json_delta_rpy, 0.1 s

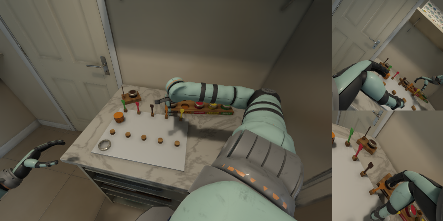R 395 -460 133, 0 -1 -100, 77 -64 0, 72, tips 12 -3 105, 17 82 106, 3 82 105. L 510 1 148, -50 -87 -3, -87 50 1, 69, tips 13 1 104, 17 -80 105, 3 -80 106. Base. Head -48 41. Camera 73 -64 588, 48 -56 -68, -74 -67 3

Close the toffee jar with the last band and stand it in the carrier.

{"right": {"position": {"x": 9.9, "y": 25.1, "z": 0.0}, "rotation": {"roll": -0.1, "pitch": -0.1, "yaw": 1.2}}}
